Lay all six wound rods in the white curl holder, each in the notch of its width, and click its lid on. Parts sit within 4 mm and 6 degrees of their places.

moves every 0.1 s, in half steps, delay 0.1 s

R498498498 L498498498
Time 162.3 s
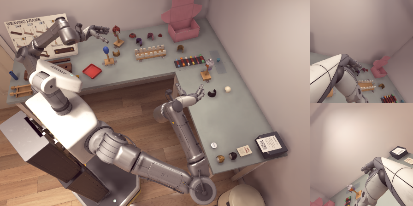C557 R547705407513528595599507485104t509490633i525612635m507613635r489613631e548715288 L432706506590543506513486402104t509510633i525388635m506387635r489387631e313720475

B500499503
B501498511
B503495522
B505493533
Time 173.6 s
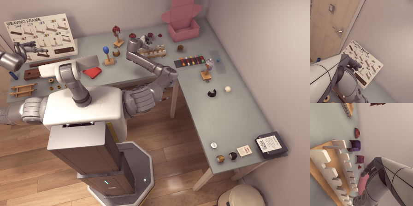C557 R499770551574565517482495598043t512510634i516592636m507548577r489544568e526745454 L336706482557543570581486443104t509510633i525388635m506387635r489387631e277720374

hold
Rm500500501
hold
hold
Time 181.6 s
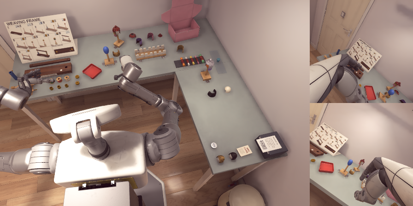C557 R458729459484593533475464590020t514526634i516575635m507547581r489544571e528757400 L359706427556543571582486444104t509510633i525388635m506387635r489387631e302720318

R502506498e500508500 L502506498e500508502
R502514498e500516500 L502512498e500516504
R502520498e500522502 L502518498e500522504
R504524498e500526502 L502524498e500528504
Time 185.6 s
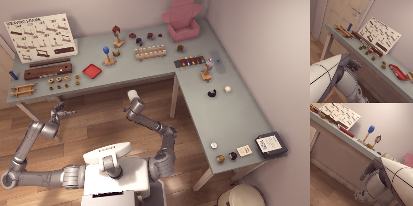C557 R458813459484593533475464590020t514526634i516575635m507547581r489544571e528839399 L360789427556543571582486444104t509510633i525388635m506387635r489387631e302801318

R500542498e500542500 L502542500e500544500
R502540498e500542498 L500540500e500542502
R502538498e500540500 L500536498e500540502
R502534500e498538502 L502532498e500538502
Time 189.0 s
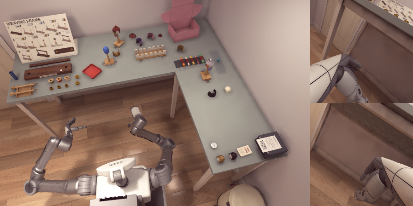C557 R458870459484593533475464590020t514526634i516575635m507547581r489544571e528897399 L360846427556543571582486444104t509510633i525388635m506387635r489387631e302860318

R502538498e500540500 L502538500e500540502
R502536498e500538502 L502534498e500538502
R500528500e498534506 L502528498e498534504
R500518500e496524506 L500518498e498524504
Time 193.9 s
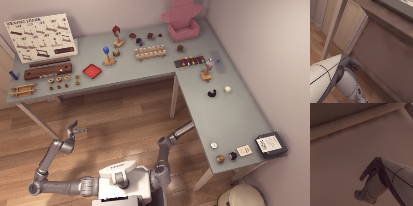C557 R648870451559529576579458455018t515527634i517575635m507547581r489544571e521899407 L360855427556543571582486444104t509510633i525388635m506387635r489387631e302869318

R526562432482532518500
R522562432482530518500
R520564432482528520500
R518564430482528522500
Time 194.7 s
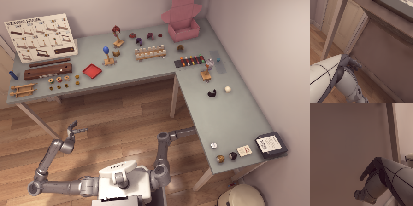C557 R657898422569561539568465435018t515527634i517575635m507547581r489544571e521894410 L360855427556543571582486444104t509510633i525388635m506387635r489387631e302869318

R504520474496510510500
hold
hold
hold
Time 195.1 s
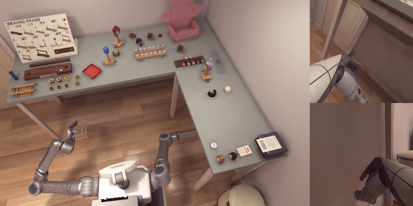C557 R658904416567567531565467431018t515527634i517575635m507547581r489544571e523895409 L360855427556543571582486444104t509510633i525388635m506387635r489387631e302869318

hold
hold
R498500500
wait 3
R502512486496504506500
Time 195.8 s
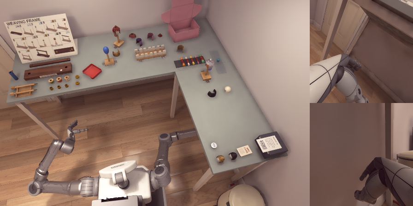C557 R658904416567567531565467431018t515527634i517575635m507547581r489544571e523895409 L360855427556543571582486444104t509510633i525388635m506387635r489387631e302869318

R504528470494508510500
R504542456492514516500
R504552448492516520500
R506558440490518524500
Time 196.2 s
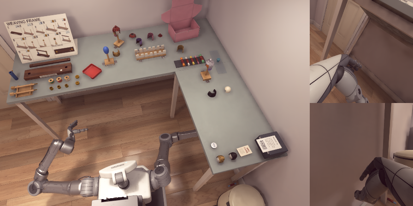C557 R658912409562575523562470428018t515527634i517575635m507547581r489544571e526896408 L360855427556543571582486444104t509510633i525388635m506387635r489387631e302869318

R506564434490520526500e532496496
R504566430490520528500
R502566430490520530500
R500568430492520530500
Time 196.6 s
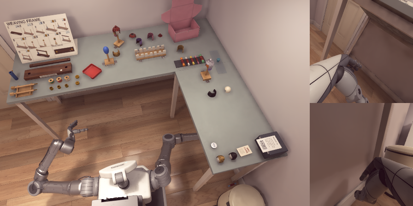C557 R658925396551585511558475422018t515527634i517575635m507547581r489544571e532895407 L360855427556543571582486444104t509510633i525388635m506387635r489387631e302869318

R500566430492520530500
R500566430492520530500e552500482
R498568430494518530500
R496570430496516526500
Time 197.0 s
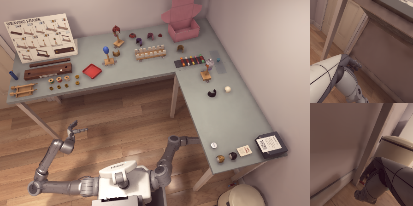C557 R657943378528596498549484414018t515527634i517575635m507547581r489544571e545896402 L360855427556543571582486444104t509510633i525388635m506387635r489387631e302869318

R494570428498512522500
R492568428500506514500
R490566430e506534472
R490560438e498534474
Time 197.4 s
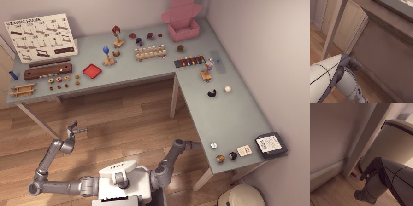C557 R656956364515599495544489411018t515527634i517575635m507547581r489544571e550901397 L360855427556543571582486444104t509510633i525388635m506387635r489387631e302869318

R492550448e498530474
R492538458e498526478
R492530470e498520484
R496516482e498512490
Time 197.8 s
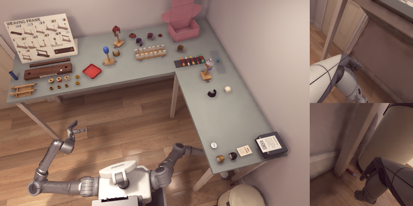C557 R653969351515599495544489411018t515527634i517575635m507547581r489544571e550908391 L360855427556543571582486444104t509510633i525388635m506387635r489387631e302870318

Re500504496
hold
hold
R518504492500504500500
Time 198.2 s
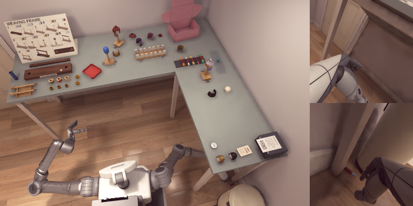C557 R653970350515599495544489411018t515527634i517575635m507547581r489544571e550909390 L360855427556543571582486444104t509510633i525388635m506387635r489387631e302869318

R536512482500508502500
R550520474502510504500
R558522470502510504500
R558524468502508502500
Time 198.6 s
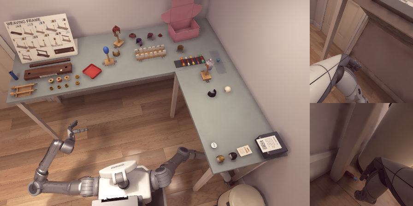C557 R661974345513599494539490408018t515527634i517575635m507547581r489544571e558909384 L360855427556543571582486444104t509510633i525388635m506387635r489387631e302869318

R552524468502506500500
R538520472
R524514478502500500500
R512506488
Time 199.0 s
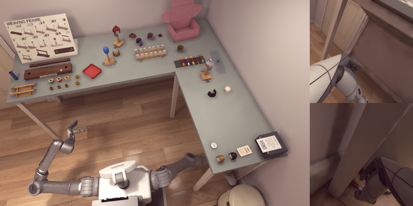C557 R671979339511599494535490407018t515527634i517575635m507547581r489544571e571909371 L360855427556543571582486444104t509510633i525388635m506387635r489387631e302870318

hold
hold
hold
R504512498502500502500t500502500i499498500
R510522496504500502500t500503500i500498500m500500499
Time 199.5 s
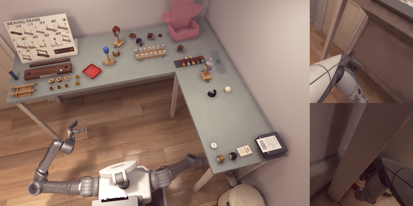C557 R672980338512599495536491407018t515527634i517575635m507547581r489544571e573909369 L360855427556543571582486444104t509510633i525388635m506387635r489387631e302869318

R508524498t501507499i501493499m500500498r500500498
R502520498504498500500t500501500i500499500m499500500r500500501
Rm500500501r500500501
R500502498500500500500m500500501r500500501
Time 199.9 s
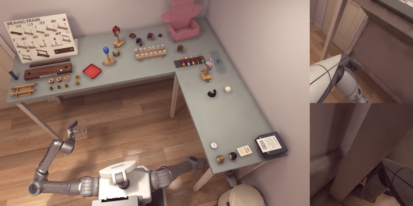C557 R674985338510599497536494407011t515531634i517570635m507547579r489544570e576909364 L360855427556543571582486444104t509510633i525388635m506387635r489387631e302869318

hold
Rt500501501i500496500
Rt500503500i500495500
Rt500504500i500495500
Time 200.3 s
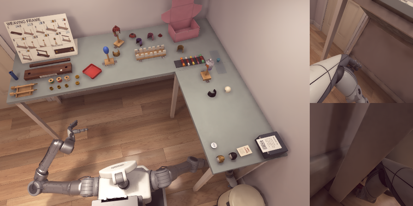C557 R674985337510599497536494407013t515531634i516572636m507547580r489544571e576909364 L360855427556543571582486444104t509510633i525388635m506387635r489387631e302869318

Rt501505500i500495500
Ri501495500
Rt501505500i501494500
Rt501507500i501494500
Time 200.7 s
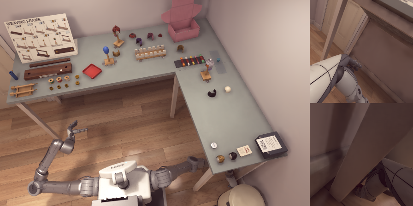C557 R674984338510599498536494407008t515532635i517565636m507547580r489544571e576909364 L360855427556543571582486444104t509510633i525388635m506387635r489387631e302869318

Ri500494500
Rt502509499i500499500
Rt501508497i500495498
Rt502513496i502491496m500500497r500500497
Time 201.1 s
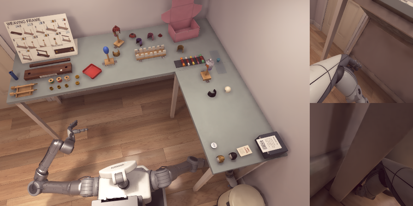C557 R674984338510599498537494407005t515533636i517561636m507547580r489544571e576909364 L360855427556543571582486444104t509510633i525388635m506387635r489387631e302869318

Rt502516495i503486495
Rt502516495i502488495m500500496r500500497
Rt501516495i501489496m500500497r500500497
Rt502516495m500500497r500500497
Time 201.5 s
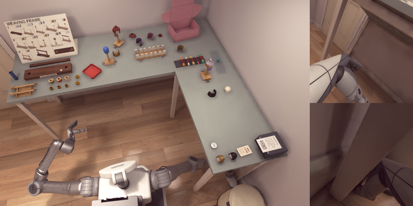C557 R674984338510599498536494407004t516534635i518559635m507547577r489544568e576909364 L360855427556543571582486444104t509510633i525388635m506387635r489387631e302869318

Rt502516495m500500497r500500497
Rt502516495m500500497r500501497
R500500498t502516496m500500497r500501497
R500496498t502516496m500500497r500501497
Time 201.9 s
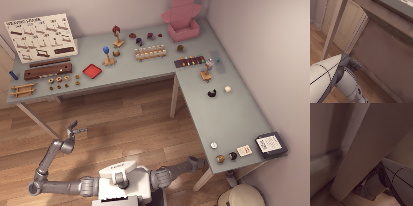C557 R674985338510599498536494407003t516534635i517560635m507547573r489544564e576909364 L360855427556543571582486444104t509510633i525388635m506387635r489387631e302869318

R498492498t501516496m500500497r500501497
R496488500t501515496m500500497
R492486500t501515496m500501497r500501499
R488486500t501515496r500501499
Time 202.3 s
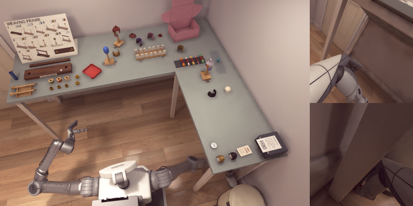C557 R673983337510599497536494407003t516535635i517560635m507548569r489545561e574909366 L360855427556543571582486444104t509510633i525388635m506387635r489387631e302869319

R488490500t501515496
Rt501515496
Rt501515496
Rt501515496
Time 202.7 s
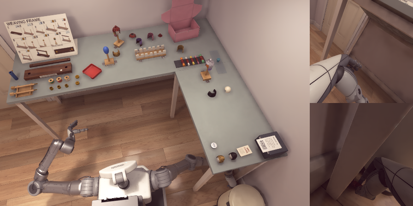C557 R671982337510599497536494407004t516535635i517560635m507549568r489546560e573910368 L360855427556543571582486444104t509510633i525388635m506387635r489387631e302869319

Rt501515495
R496496500t501515495
R488494500t501515495
R484494500t501514496
R482496498t500514496
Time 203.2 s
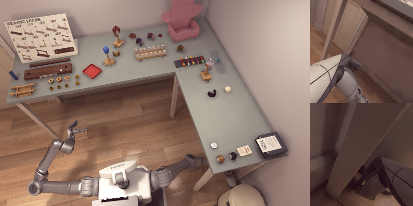C557 R670981338511599497536494407003t516535635i517561636m507549568r489546560e570910370 L360855427556543571582486444104t509510633i525388635m506387635r489387631e302869318

R480494500t500514496
R482492502t500514496
R482492504t500514496
R480490506t500514496
